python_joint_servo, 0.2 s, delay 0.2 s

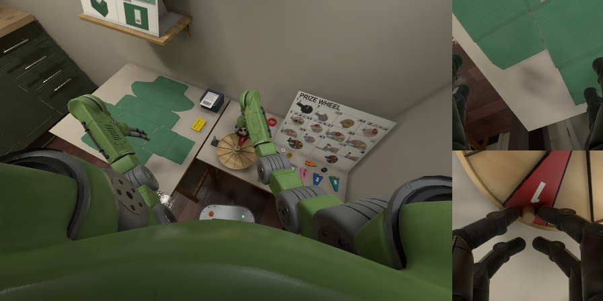R joints -16 20 21 57 138 123 55, 567 -61 49, -1 0 -100, -13 99 0, 18, tips 19 -15 146, 18 18 146, -18 13 145, -18 -10 144. L joints 42 -12 70 52 125 142 -148, 399 486 146, 0 0 -100, 64 -77 0, 126, tips 18 74 147, 18 -74 147, -18 -74 147, -18 74 147. Torso joints 724. Base. Camera 95 6 789, 43 3 -90, 8 -100 0
right.servo_j([-0.272, 0.357, 0.374, 0.992, 2.402, 2.140, 0.967])
right.gripper.move(0.018)
right.move_thumb(0.019, -0.015, 0.146)
right.move_index(0.018, 0.018, 0.146)
right.move_middle(-0.018, 0.013, 0.145)
right.move_ring(-0.018, -0.010, 0.144)
left.servo_j([0.738, -0.205, 1.223, 0.903, 2.176, 2.478, -2.578])
left.gripper.move(0.126)
left.move_thumb(0.018, 0.074, 0.147)
left.move_index(0.018, -0.074, 0.147)
left.move_middle(-0.018, -0.074, 0.147)
left.move_ring(-0.018, 0.074, 0.147)
torso.move(0.724)
base.move(0.000, 0.000, 0.000)

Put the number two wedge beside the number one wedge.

right.servo_j([-0.227, 0.164, 0.555, 1.133, 2.266, 2.352, 0.777])
right.gripper.move(0.029)
right.move_thumb(0.019, -0.022, 0.146)
right.move_index(0.018, 0.022, 0.146)
right.move_middle(-0.018, 0.022, 0.146)
right.move_ring(-0.018, -0.022, 0.146)
left.servo_j([0.738, -0.209, 1.227, 0.905, 2.175, 2.480, -2.579])
